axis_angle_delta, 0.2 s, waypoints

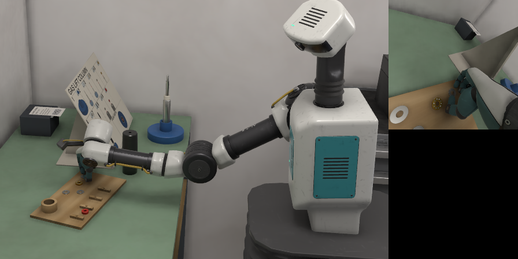R 673 -346 804, 1 0 -100, 47 -88 0, 12, tips 17 28 106, 17 66 107, 6 44 74, -10 40 66, -22 39 59. Base. Camera 282 1217 1692, 3 -91 -41, -100 -6 5

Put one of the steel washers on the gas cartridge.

position: -0.2 0.2 -0.4; rotation: 0.42 0.90 0.10 0.4; gripper: 0.9; thumb: 0.0 0.1 0.1; index: 0.0 -0.4 0.1; middle: 0.0 0.0 0.0; ring: 0.0 0.0 -0.1; little: 0.0 0.1 -0.1
